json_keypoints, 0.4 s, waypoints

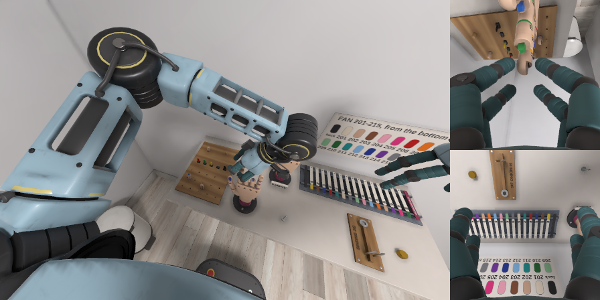R 419 -330 316, 0 0 -100, 0 100 0, 112, tips 19 -66 131, 19 66 131, -19 66 131, -19 -66 131. L 398 74 236, 16 50 -85, -98 18 -8, 21, tips 18 18 131, 19 -19 131, -19 -19 131, -19 19 131. Base. Camera 128 24 617, 63 22 -75, 33 -94 0
{"right": {"points": [419.6, -329.5, 436.0, 419.4, -395.4, 316.0, 419.3, -263.7, 315.9], "thumb": [18.6, -65.9, 131.1], "index": [18.6, 65.7, 131.2], "middle": [-18.6, 65.7, 131.2], "ring": [-18.6, -65.7, 131.2]}, "left": {"points": [379.3, 14.0, 337.8, 378.3, 77.9, 234.2, 418.5, 70.5, 237.4], "thumb": [18.5, 18.5, 130.7], "index": [18.6, -18.7, 130.7], "middle": [-18.6, -18.7, 131.0], "ring": [-18.6, 18.7, 131.0]}, "base": [0.0, 0.0, 0.000]}

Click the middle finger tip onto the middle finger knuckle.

{"right": {"points": [419.5, -329.5, 436.0, 419.2, -395.4, 316.0, 419.2, -263.7, 315.9]}, "left": {"points": [403.9, 38.8, 408.5, 401.1, 102.6, 304.7, 443.0, 94.9, 307.6], "thumb": [18.4, 19.7, 130.9], "index": [18.6, -19.0, 130.6], "middle": [-18.6, -19.8, 131.0], "ring": [-18.6, 19.9, 131.0]}, "base": [-0.1, 0.0, 0.000]}
